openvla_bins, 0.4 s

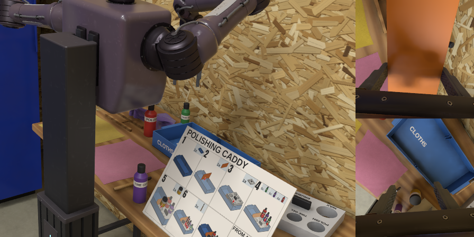R 30 -128 1660, -9 92 39, 100 8 3, 69. L -175 -123 1871, 45 71 54, 79 -60 13, 93. Base. Camera 846, 8 -92 -39

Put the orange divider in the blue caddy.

124 124 138 127 130 129 145 151 134 98 145 163 98 193 128 128 128
